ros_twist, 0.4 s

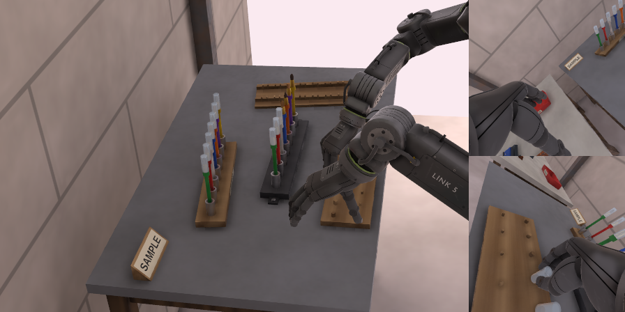R 404 -72 844, 0 0 -100, 66 75 0, 8, tips 13 30 104, 20 50 105, 5 50 105, -9 34 54, -18 33 49. L 363 437 1117, 0 0 -100, -100 0 0, 81, tips 13 10 103, 18 -89 104, 3 -90 105, -11 -90 102, -24 -88 86. Base. Camera 217 1435 1929, 23 -80 -56, -97 -22 -9

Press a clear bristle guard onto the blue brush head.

right_twist: {linear: {x: 0.003, y: -0.002, z: 0.061}, angular: {x: 0.00, y: 0.00, z: 0.00}}
right_gripper: {position: 0.000}
right_thumb: {thumb_x: 0.000, thumb_y: 0.000, thumb_z: 0.000}
right_index: {index_x: -0.002, index_y: -0.008, index_z: -0.005}
right_middle: {middle_x: -0.002, middle_y: -0.005, middle_z: -0.004}
right_ring: {ring_x: 0.000, ring_y: 0.000, ring_z: -0.007}
right_little: {little_x: -0.001, little_y: 0.000, little_z: -0.004}
left_twist: {linear: {x: 0.000, y: 0.000, z: 0.000}, angular: {x: 0.00, y: 0.00, z: 0.00}}
left_gripper: {position: 0.081}
left_thumb: {thumb_x: 0.000, thumb_y: 0.000, thumb_z: 0.000}
left_index: {index_x: 0.000, index_y: 0.000, index_z: 0.000}
left_middle: {middle_x: 0.000, middle_y: 0.000, middle_z: 0.000}
left_ring: {ring_x: 0.000, ring_y: 0.000, ring_z: 0.000}
left_little: {little_x: 0.000, little_y: 0.000, little_z: 0.000}
cmd_vel: {linear: {x: 0.000, y: 0.000}, angular: {z: 0.000}}
